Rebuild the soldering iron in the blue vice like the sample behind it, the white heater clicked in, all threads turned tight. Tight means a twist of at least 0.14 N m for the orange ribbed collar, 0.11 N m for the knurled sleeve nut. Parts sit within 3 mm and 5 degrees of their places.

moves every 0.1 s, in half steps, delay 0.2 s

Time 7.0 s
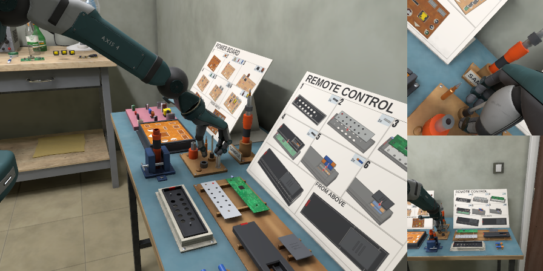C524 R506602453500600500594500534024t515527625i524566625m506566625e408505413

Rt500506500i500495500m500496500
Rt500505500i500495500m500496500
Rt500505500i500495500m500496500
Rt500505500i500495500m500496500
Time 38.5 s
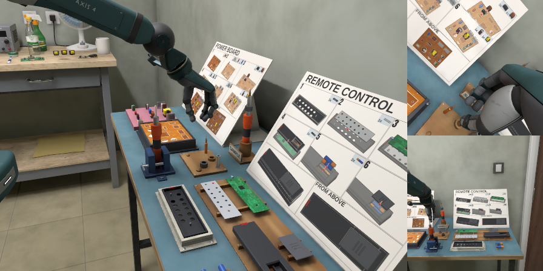C524 R498582461499600499592501540017t515531625i524563625m507563625e399500413

hold
hold
hold
R500526498502502498500
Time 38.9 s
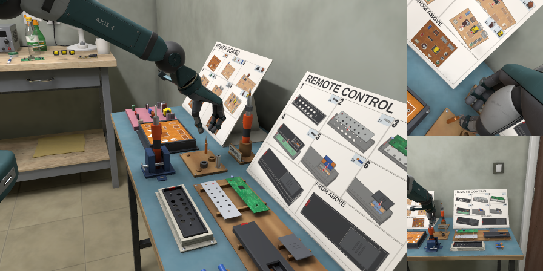C524 R502588464500600499591501541018t515530624i524563625m507564625e403502415

R498550498
R500560498
R500554500
R498534500
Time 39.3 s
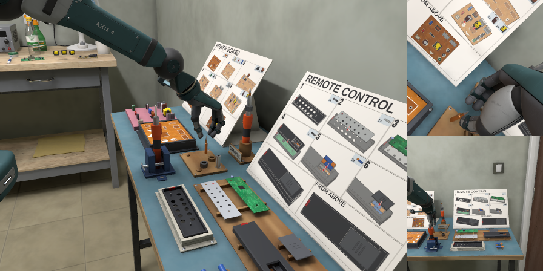C524 R502595463500600500591500540018t515530624i524563625m507564625e405504416

hold
R500500500
Rt500505500i500495500m500495500
hold
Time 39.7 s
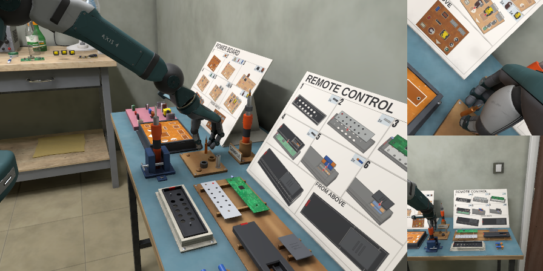C524 R502601463500600500591499540018t515530624i524563625m507564625e406506417

Ri500495500m500495500
Rt500504500i500494500m500495500
Rt500504500i500495500m500495500
Ri500494500m500495500
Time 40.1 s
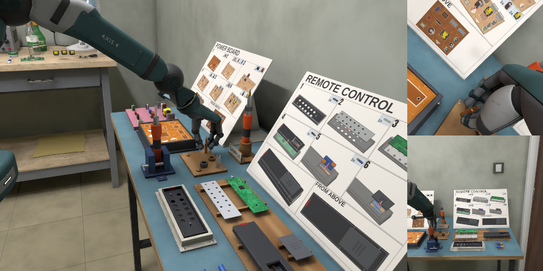C524 R502601463500600500591499540009t515535624i524558626m507559625e406506417

Rt500504500i500495500m500495500
Rt500501500i500499500m500499500
Rt500505498i499498498m500499498
Rt501506497i499498498m499498498
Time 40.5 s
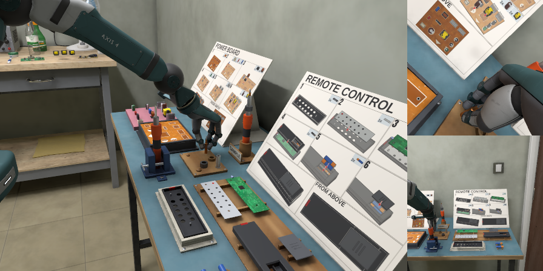C524 R502601463500600500591499540001t515537625i524553626m507554626e406506417

Rt501508498i499496499m499496499
Rt500506498
Rt500505499
Rm500497498
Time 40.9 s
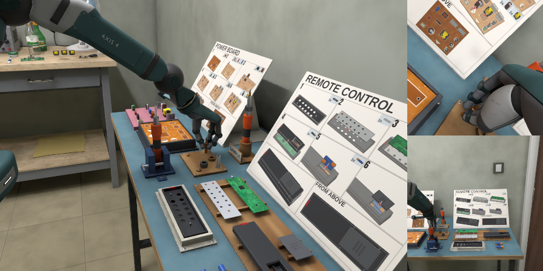C524 R502601463500600500591499540000t516540624i524553626m506553625e406506417

hold
R500496500
R500480500
R500458498
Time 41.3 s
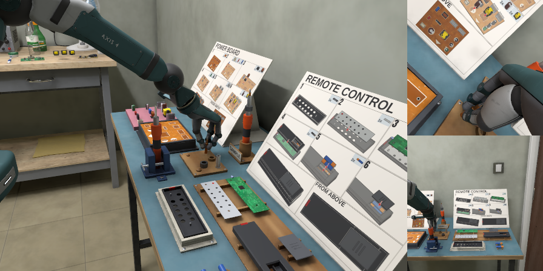C524 R502601463500600500591499540000t516539624i524552626m506553625e406506417

R496430497
R489412492
R473406480500502500500
R459412469
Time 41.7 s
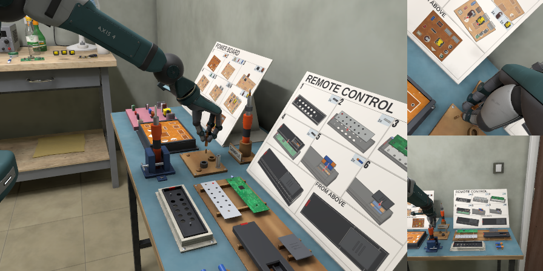C524 R501590463501600500591499540000t516539624i524552626m506553625e401501414

R448416463500502502500
R443420460500504502500
R441422457500504500500
R442424455500504500500
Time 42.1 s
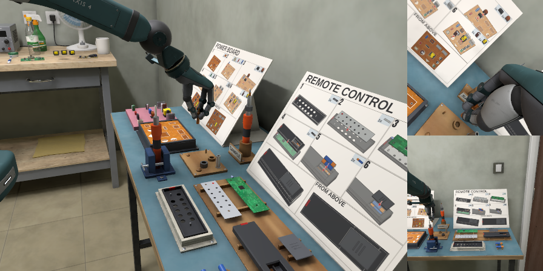C524 R491570455501600501592499538000t516539624i524552626m506553625e387493407

R436438452500504502500
R429456449500504502500
R431480449500504502500
R441500457500504502500
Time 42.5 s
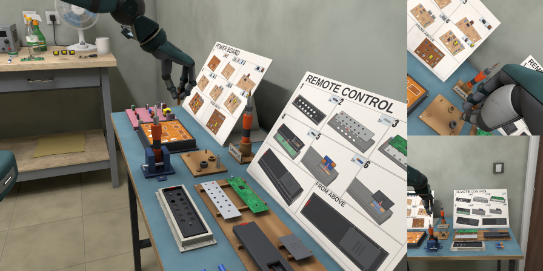C524 R479557447501600501593498536000t516539624i524552626m506553625e370487400

R466508475
R490504490
hold
hold
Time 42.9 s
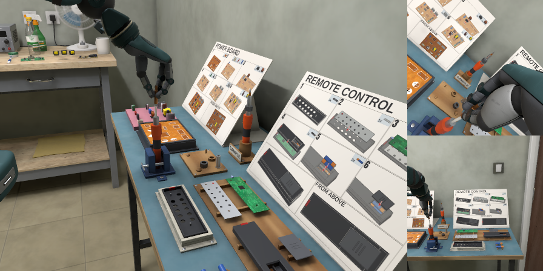C524 R469556440501600501594499534000t516539624i524552626m506553625e361486396

R498500498508506491500
R497502495513510484500
R495508495511508488500
R498512498
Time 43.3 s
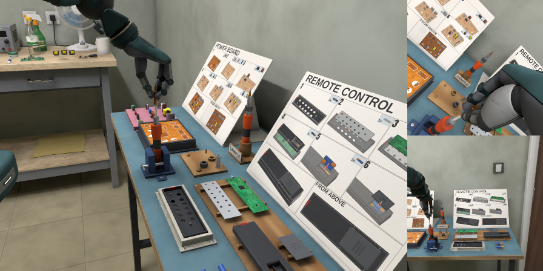C524 R469557440505600504595494531000t516539624i524552626m506553625e358486395

R502510500
hold
hold
hold
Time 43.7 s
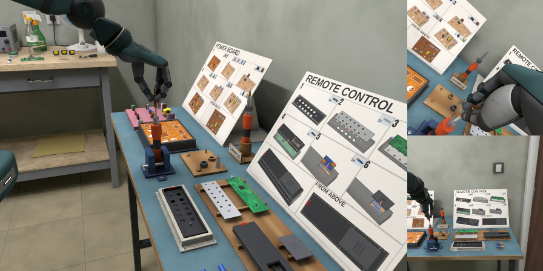C524 R469558439508599507595490528000t516539624i524552626m506553625e358486395

R500520500
R500540500
R500536500
R500518500
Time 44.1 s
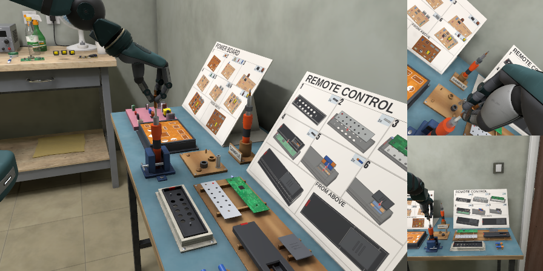C524 R469561439508599507595490528000t516539624i524552626m506553625e359486396

Rt500502499i500500499m500501500
Rt500496500i500506499m500506500
Rt499491500i500511500m500510500
Rt499491501i500511501m501510501
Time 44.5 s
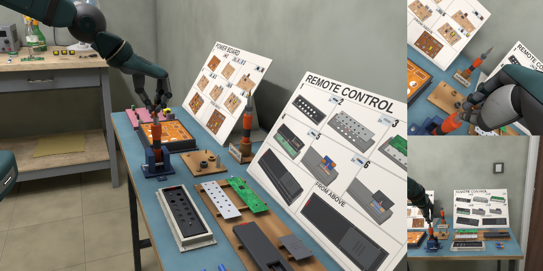C524 R469565439508599507595490528000t516539624i524552625m506553625e360486396

R500500500i500508501
Ri500503500m500502501
Rt500499500
hold
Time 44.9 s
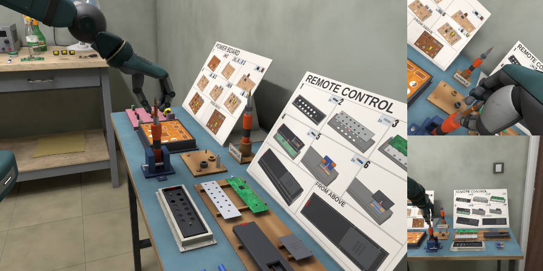C524 R469565439508599507595490528019t515530625i524564626m506564626e360486396

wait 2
R500462500t500498500i500502500m500502500
R506430499
R530432502498502502500
R564456505497502504500
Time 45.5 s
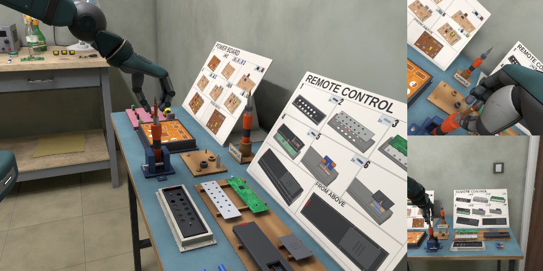C524 R469560439508599507595490528020t515529624i524564626m506564626e358486395

R593484507495502505500
R605502507494502507500
R609512506494502507500
R607520506495500505500
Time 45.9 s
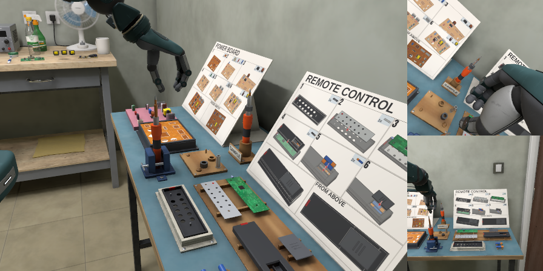C524 R487552441504600504596495527022t515528624i524565626m506565626e374488400

R595542505495500503500
R579566504498500502500
R551588502
R524602501500500500500
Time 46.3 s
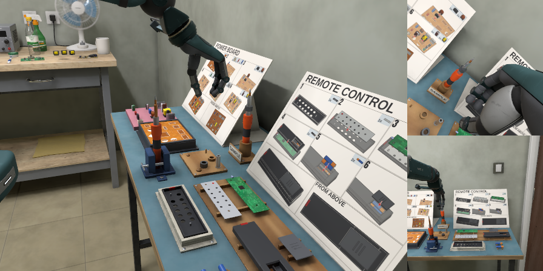C524 R505559442500600501596500527022t515528624i524566626m506565626e396496406

R506608499
R500608500
R498598500
R498578500
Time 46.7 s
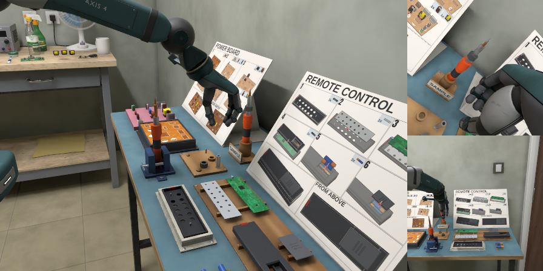C524 R510583442499600500596501527022t515528624i524566626m506565626e403501408

R498544500
R498516500
hold
hold
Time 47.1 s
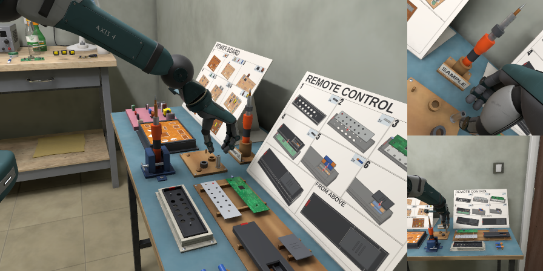C524 R510594442500600500596500527022t515528624i524566626m506565626e406503409

R502526500
R502548500t501506500i500494500m500494500
R502538500
Ri500494500m500494499
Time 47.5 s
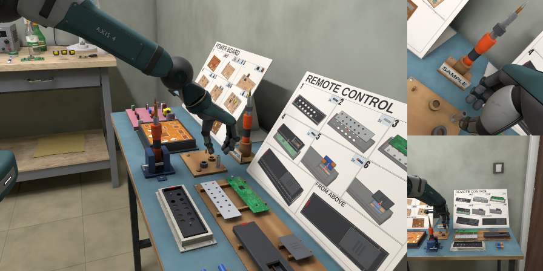C524 R510597442500600500596500527022t515528624i524565626m506565626e408505410

R498500498t500505500i500494500m500494499
Rt500504500i500494500m500494500
R500500500t500505500i500494500m500495500
Rt500501500i500493500m500495500
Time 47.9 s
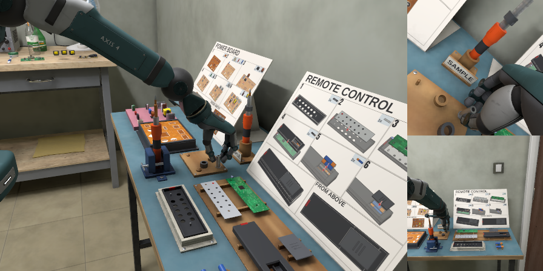C524 R510601442500600500596500527008t515535625i524558626m506557625e409505410

Rt500504499i499498499m500499499
Rt500508497i499497498m500498498
hold
Rt501510497i499496498m500495498
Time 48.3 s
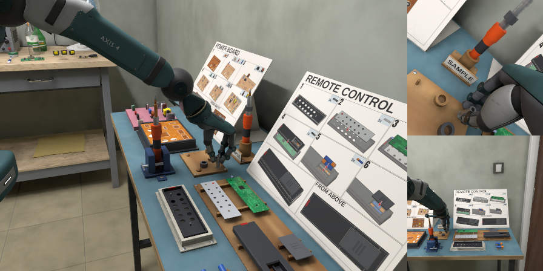C524 R510600442500600500596500527004t515535625i524554626m506555626e409505410

Rt501508498i499495499
hold
hold
hold
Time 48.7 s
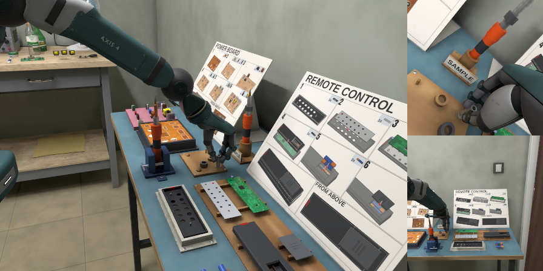C524 R510600442500600500596500527002t515537624i524555626m507555626e409505410

R500478500
R500452500
R496422499
R490404498
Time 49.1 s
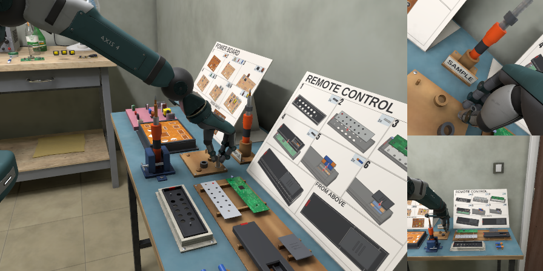C524 R510597442500600500596500527002t515537625i525554626m507554626e407504409

R472398498500498500500
R452402496
R438406495500498500500
R434408495500496500500
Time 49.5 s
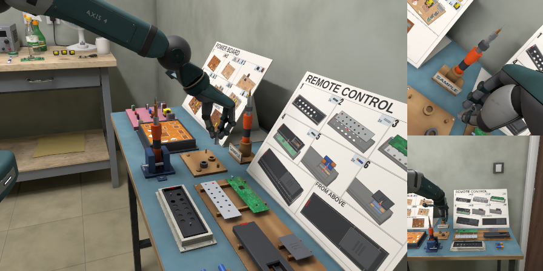C524 R506578442500600500596500528002t515537625i525554626m507554626e396497406

R432410494
R429414496500498502500
R419424496500496502500
R411442494500496502500
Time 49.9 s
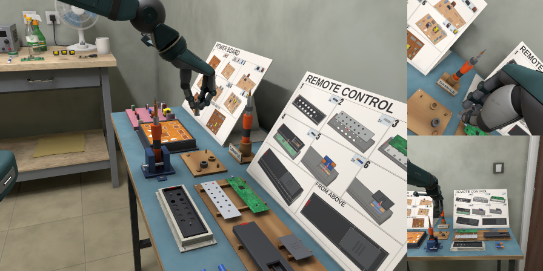C524 R490556441501600500595499530002t515537625i525554626m507554626e379490402

R413470494500496502500
R426496495500496502500
R456506497t502508498
R484504501
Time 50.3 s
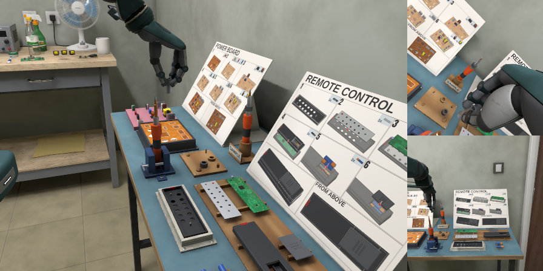C524 R474548439501600500595499533002t515537625i525554626m507554626e363487397

R498502502
hold
R500500500500500502500
R500500500
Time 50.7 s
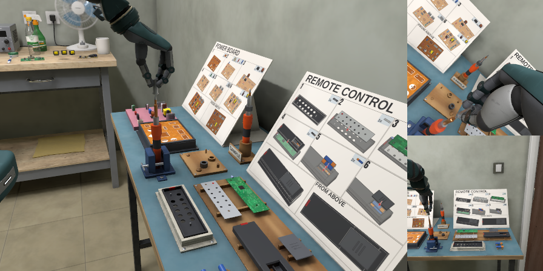C524 R470549439500600500594500533002t516537625i525554626m507554625e361486396

R500502500500500498500
R496506499504502493500
R494518499504502493500
R498530500
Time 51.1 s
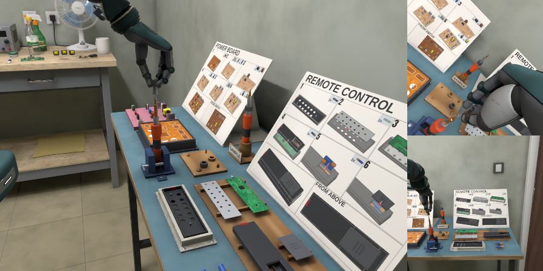C524 R470550439502600501594498533002t516537625i525554626m507554625e360486396

R500536500500500498500
R500530500
R498518500
hold
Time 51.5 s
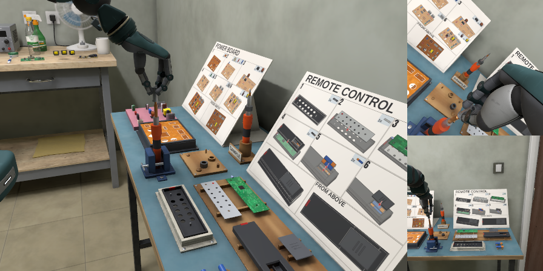C524 R469556439504600502594496533002t516537625i525554626m507554625e360486396

hold
hold
R500522500
R500542500
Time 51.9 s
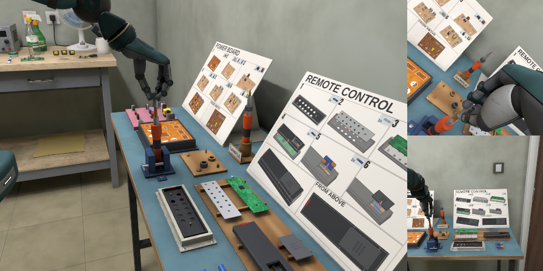C524 R469557439504600502594496533002t516537625i525554626m507554625e360486396

R500538500
R500518500t501506499m500497499
R500506500t500502500i500499500m500499500
Rt500499500i500501500m500501500
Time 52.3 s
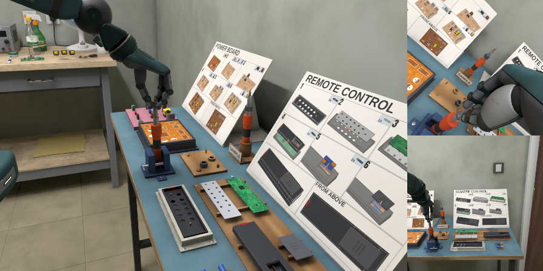C524 R469564439504600502594496533002t516537625i525554626m507554625e362487397

Rt500497500i500503500m500503500
Rt500495499i501507500m500505499
Rt500490499i499511499m500511499
Rt500493499i499510499
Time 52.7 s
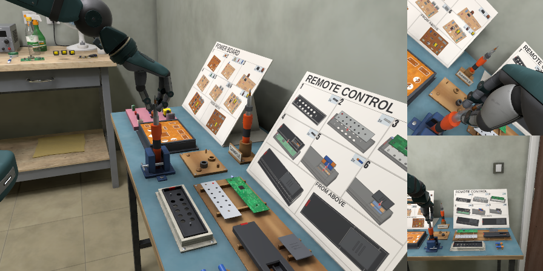C524 R469564439504600502594496533006t516535625i525556626m507556626e362487397

Rt500496500i499506499m500506500
Ri500501500
Rt500501500
Ri500499500m500499500
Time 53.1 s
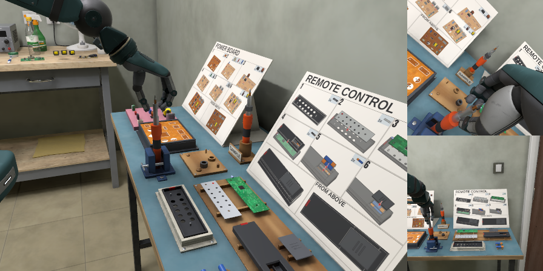C524 R469564439504600502594496533023t516527625i524566625m507566625e362487397

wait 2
R500460500t500498500i500502500m500502500
R506426501502502500500
R538434504507512504500
R576468506511522506500
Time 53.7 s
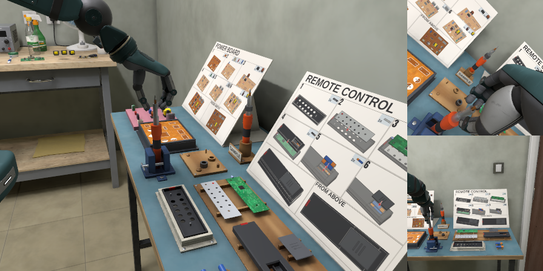C524 R469559439504600502594495532023t515528624i524566625m507566625e360486396

R602500509515526507500
R607518508517528506500
R597544506515526505500
R581572504513522505500
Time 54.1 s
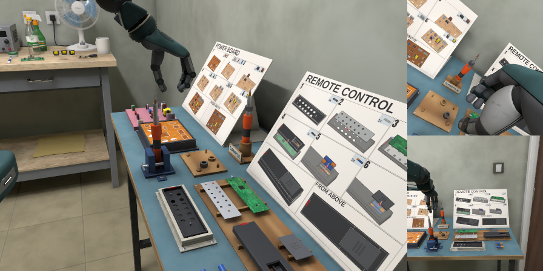C524 R486553441500599511599498517026t515526624i524567625m507567625e377489401

R551594502510514502500
R522608501504506499500
R504612499
R500612498
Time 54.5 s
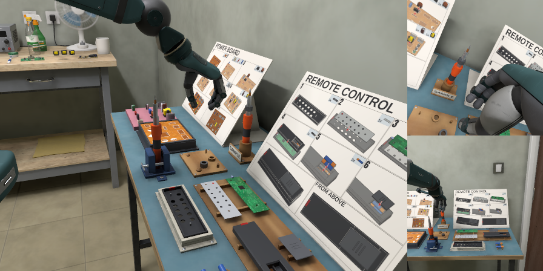C524 R500569443498598519600501504026t515526624i524567625m507567625e391494405

R500602498
R500582498
R498548498
hold
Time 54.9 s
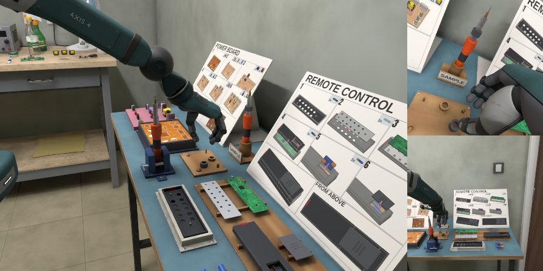C524 R500591443499598519600500504026t515526624i524567625m507567625e399498407

hold
hold
R500534500
R500564502t500505500i500495500m500495500
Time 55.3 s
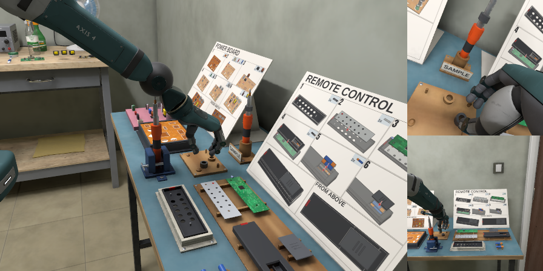C524 R500595443499598519600500503026t515526624i524567625m507567625e399499407

R502550502
R500516500t500505500
Rt500504500i500495500m500495500
Rt500504500i500495500m500495500
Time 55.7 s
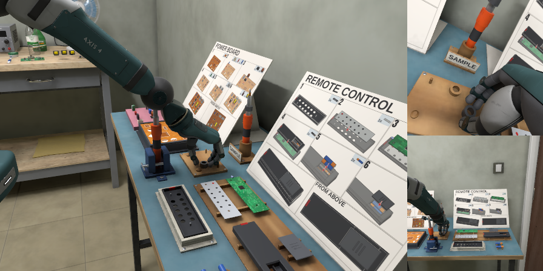C524 R500604443499598519600500504018t515530624i524563625m507563625e403501408

Rt500499500i500495500m499500500
Ri500495500
Rt500504499i499499500m500497499
Rt500511498i499498499m500494499
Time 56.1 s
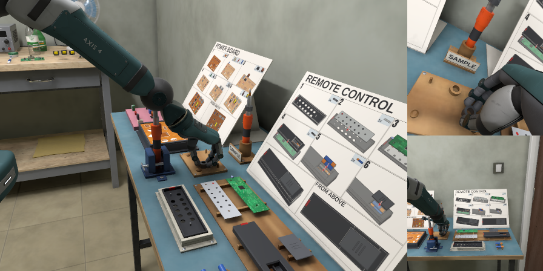C524 R500604443499598519600500504015t516530625i524559626m506562626e403501408

hold
Rt500508498m500496499
Rt500509498i499496499m500495498
Rt501510497i499496498
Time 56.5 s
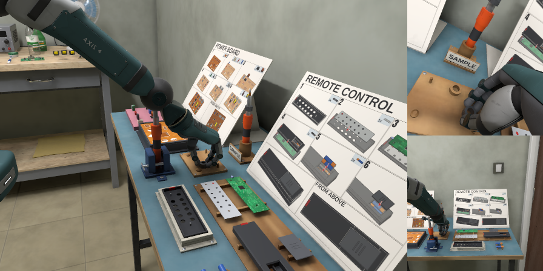C524 R500604443499598519600500504012t515532625i524559626m506561626e403501408

Rm500494497
hold
R500498500i499496499
R500482500
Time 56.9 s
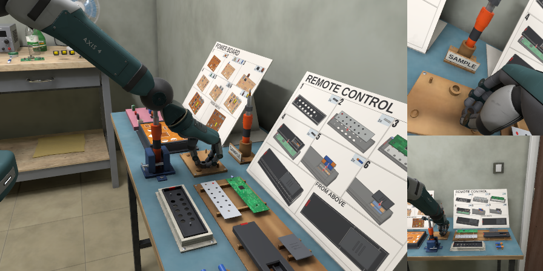C524 R500604443499598519600500504012t516532625i524558625m507560625e403501408

R500460500t500511497
R498432500
R496412499
R484404499
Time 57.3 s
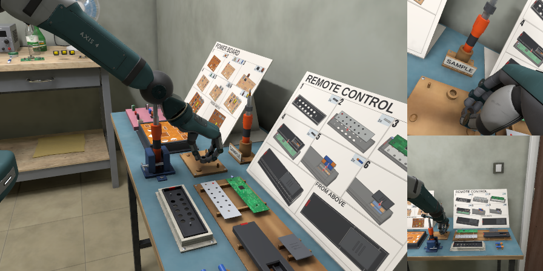C524 R500596443499598519600500503012t516532625i524558625m507560625e399499407

R470402498t500512496i499495498
R458406495m499494497
R450410496500498500500t501513496m499493497
R448412495
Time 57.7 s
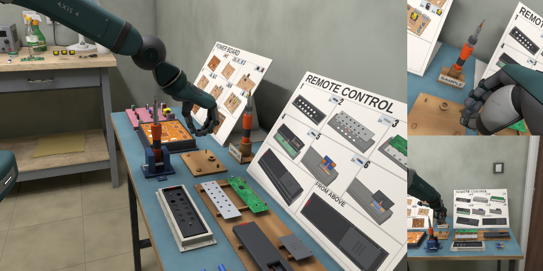C524 R494576442500598519600500504012t516533624i524558625m507561625e387492404

R446412495500498502500
R442418494500496502500
R434430495
R430460494500496502500
